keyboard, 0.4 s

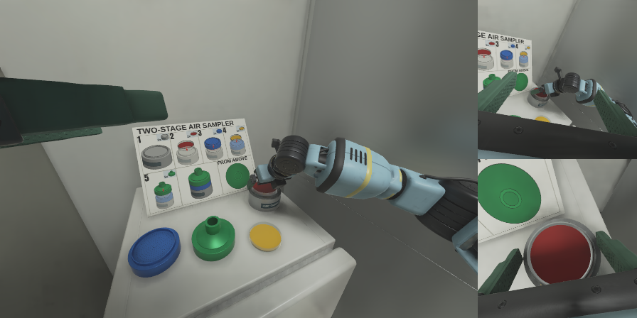R 91 311 478, -18 78 60, 95 -1 30, 105. L -118 26 148, 48 7 88, 86 -22 -45, 110. Base. Camera 1240, 0 41 91, 100 0 0

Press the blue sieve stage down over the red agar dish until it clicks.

R> r9 s3 z5
